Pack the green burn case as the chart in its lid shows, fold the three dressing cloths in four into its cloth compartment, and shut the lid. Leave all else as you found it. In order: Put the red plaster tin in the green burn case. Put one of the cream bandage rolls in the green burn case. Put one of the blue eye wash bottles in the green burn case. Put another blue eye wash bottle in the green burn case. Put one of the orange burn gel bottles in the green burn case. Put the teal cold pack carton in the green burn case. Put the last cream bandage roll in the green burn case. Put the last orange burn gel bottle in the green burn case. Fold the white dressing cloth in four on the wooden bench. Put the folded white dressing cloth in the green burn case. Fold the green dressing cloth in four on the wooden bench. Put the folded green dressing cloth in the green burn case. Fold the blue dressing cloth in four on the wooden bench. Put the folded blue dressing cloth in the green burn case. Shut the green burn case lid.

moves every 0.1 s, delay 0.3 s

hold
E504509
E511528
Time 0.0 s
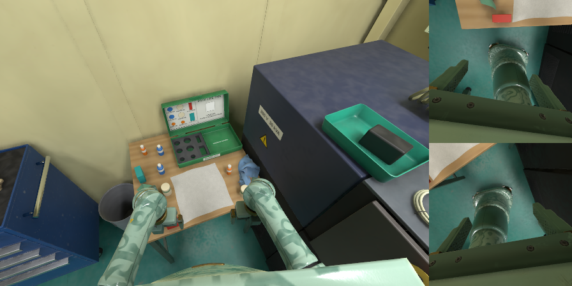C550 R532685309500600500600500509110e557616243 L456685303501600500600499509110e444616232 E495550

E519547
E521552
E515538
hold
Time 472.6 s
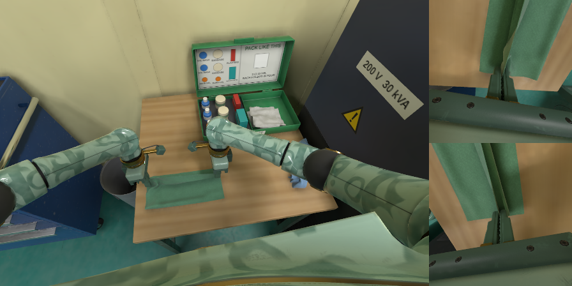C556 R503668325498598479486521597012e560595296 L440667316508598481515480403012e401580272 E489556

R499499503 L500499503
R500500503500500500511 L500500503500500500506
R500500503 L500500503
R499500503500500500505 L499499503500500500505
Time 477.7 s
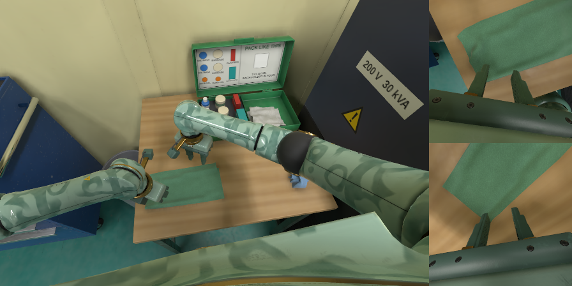C556 R484654333503600493407506536040e544587302 L456654304510597523593499464040e389582258 E489556

R483510498504483502500 L522510496505483499500
R483510498504484502500 L521509497505483500500
R484509498504486501500 L519508497504485500500
R486507498504488501500 L516507497504487500500
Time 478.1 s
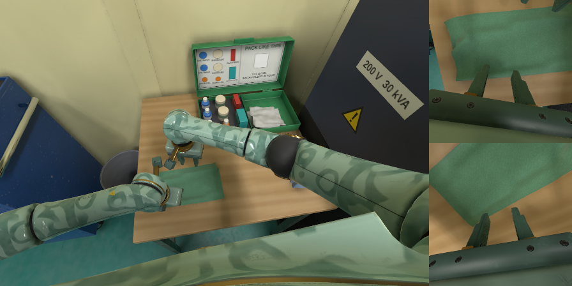C556 R477659333502600500401502512040e538587300 L465658303504595531599500488040e397590258 E489556

R490505499503491501500 L511505497503491500500
R493503499501494501500 L507503498502494500500
L504501499
hold
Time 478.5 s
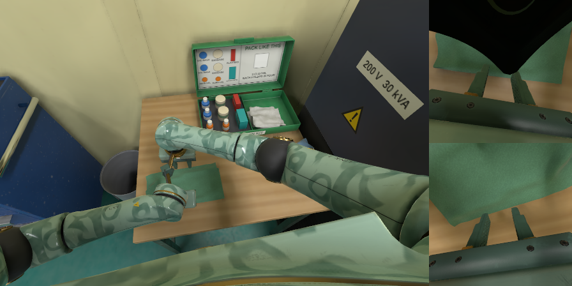C556 R470663332500600506400501492040e532587298 L473662302497593536600500509040e407598256 E489556

hold
hold
R500502501 L500502500
R500504502 L500504500
R499507504501499500500 L500507499
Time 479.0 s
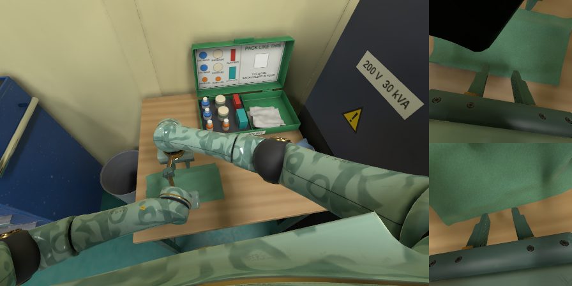C556 R469663332500600506401500489040e531587298 L474662302495593537599500512040e410599255 E489556

R498510505 L500510499
R499512505 L500511499
R499511505500500501500 L500510500
R500510504 L500507500
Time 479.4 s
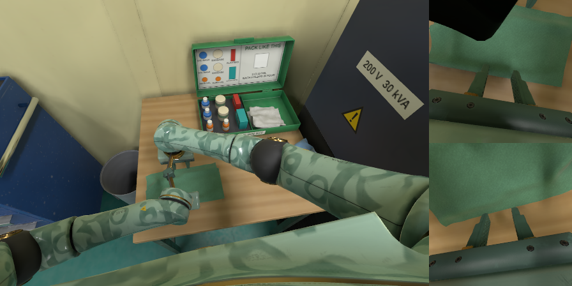C556 R469666333500600507401500488040e529586297 L474665302495593537599500512040e410600255 E489556

R500507502 L500505500500500499500
R500505500 L500504500
R499504500 L500503500
R500503500 L500502500
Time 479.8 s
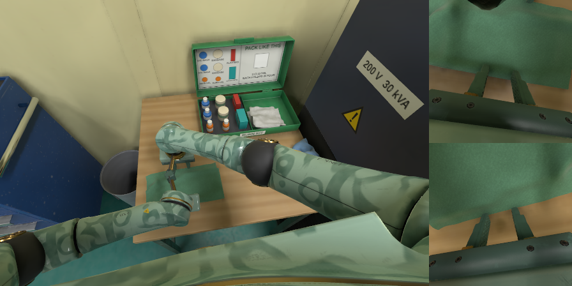C556 R469670335499600507401500488040e524585295 L474669302495593537599500512040e411600254 E489556

R500501500 L500501499
L500501499
hold
hold
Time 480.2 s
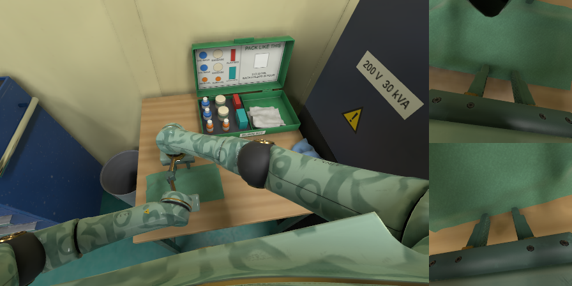C556 R469672335499600507401500488040e522584294 L474670302496593537599499512040e411600254 E489556

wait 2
R500501500
hold
R500501499
R500502498
R501502497 L500501500
R501502495
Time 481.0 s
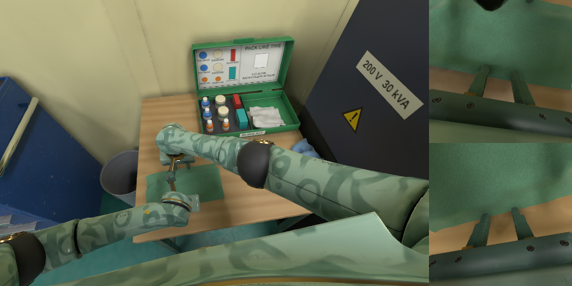C556 R469672335499600507401500488040e522584294 L474670302496593537599499512040e411601254 E489556

R502502494
R502502493
R502502493
R502502492
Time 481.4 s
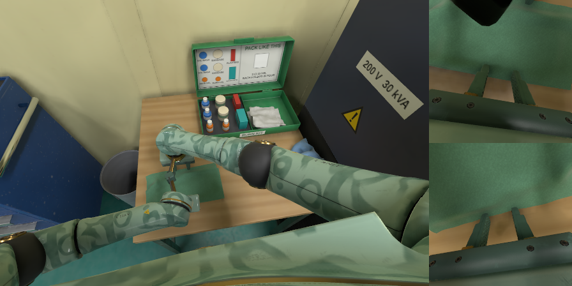C556 R469672335499600507401500488040e523585294 L474670302496593537599499512040e411601254 E489556

R502502492
R502502492
R502502493500500500500 L500502500
R502502494
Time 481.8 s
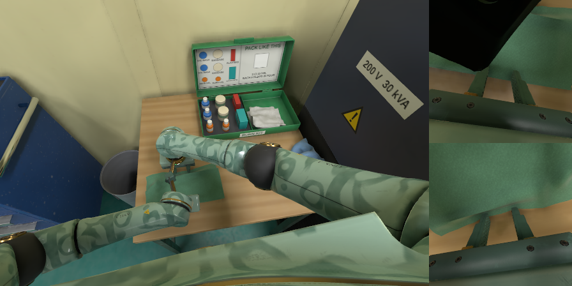C556 R469672332499600507401500488040e526587294 L474670302496593537599499512040e411601254 E489556

hold
R501502497
hold
hold
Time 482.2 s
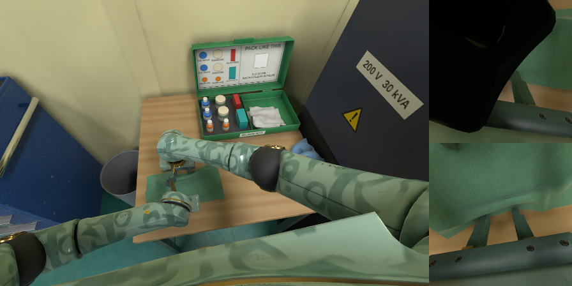C556 R469672329499600508401500487040e529589294 L474670302496593537599499512040e411601254 E489556

hold
R501502499500500500496
hold
hold
hold
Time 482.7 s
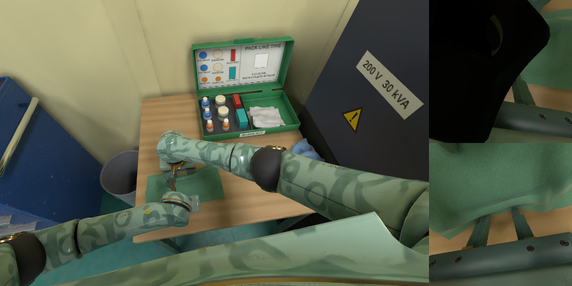C556 R469672329499600507401500487040e529589294 L474670302496593537599500512040e411601254 E489556

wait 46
R501502500500500500496
hold
hold
R501502499500500499497
hold
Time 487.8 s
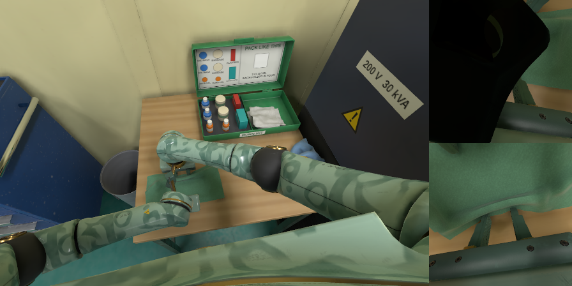C556 R469672329499600508401499487033e529589294 L474670302496593537599500512040e411601254 E489556

hold
R501502500499500500497
hold
hold
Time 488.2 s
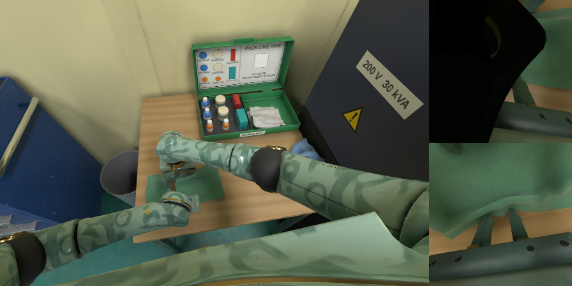C556 R470672329499600508401500487029e529589294 L474670302496593537599500512040e411601254 E489556

hold
R501502500500500500496
hold
hold
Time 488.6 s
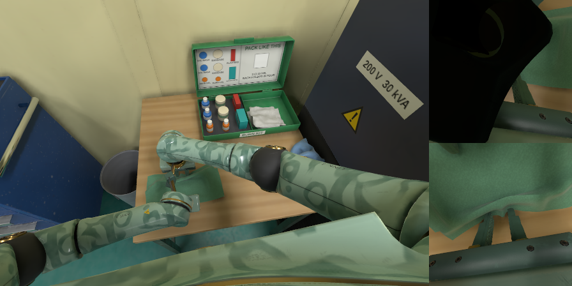C556 R470672329499600507401500487026e529589294 L474670302496593537599499512040e411601254 E489556

hold
R501502500500500500496
hold
R500502500500500500497
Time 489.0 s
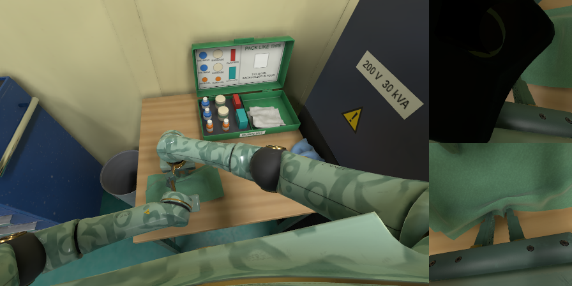C556 R470672329499600507401500487023e529589294 L474670302496593537599500512040e411601254 E489556

hold
R500502499500500500497
hold
hold
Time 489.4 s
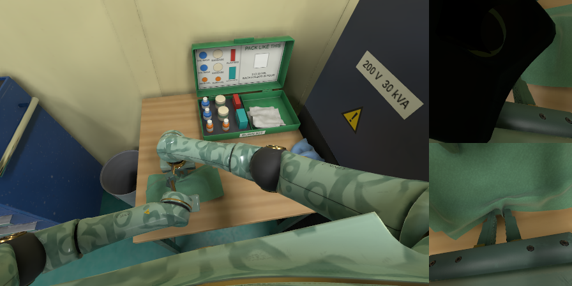C556 R469672329499600507401500487016e529589294 L474670302496593537599500512040e411601254 E489556

hold
R501501500500500500497
R501501500500500500496
hold
R501500499500500500497
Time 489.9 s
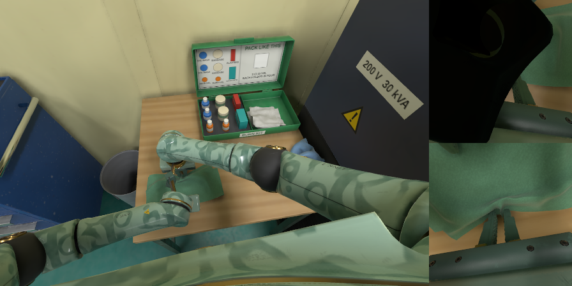C556 R469672329499600507401500487013e529589294 L474670302496593537599500512040e411601254 E489556

hold
R500501500
hold
hold
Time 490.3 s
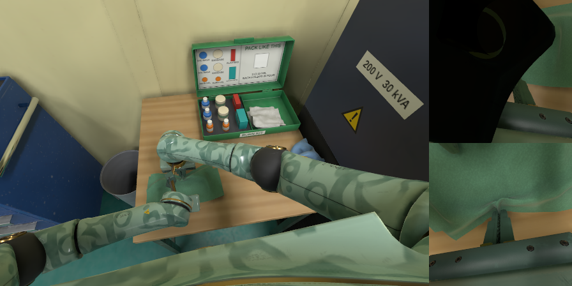C556 R470672329499600507401499487002e530589294 L474670302496593537599499512040e411601254 E489556

hold
R500500500
R500498500499500499500
R500497500497500499500
R500495500496500500500
R500493500495500500500
